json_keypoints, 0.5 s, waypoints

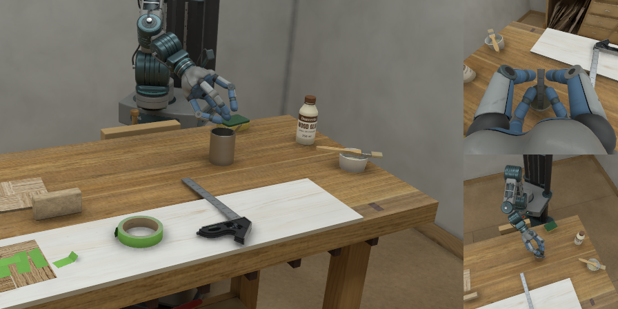R 512 384 1049, 29 80 -53, 53 -59 -60, 33, tips 0 -26 157, 26 0 157, 0 26 157, -26 0 157. Camera 2075 780 1631, -89 -21 -40, -26 96 7
{"arm": {"points": [476.7, 288.7, 1112.9, 497.5, 400.1, 1065.3, 525.9, 368.5, 1033.4], "thumb": [0.0, -25.9, 157.3], "index": [26.0, 0.0, 157.4], "middle": [0.0, 26.3, 157.4], "ring": [-26.3, 0.0, 157.2]}}

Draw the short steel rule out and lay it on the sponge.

{"arm": {"points": [480.5, 308.7, 1099.3, 503.6, 417.5, 1046.9, 530.6, 383.5, 1015.7], "thumb": [0.0, -25.8, 157.3], "index": [27.0, 0.0, 157.4], "middle": [0.0, 26.3, 157.5], "ring": [-27.5, 0.0, 157.3]}}
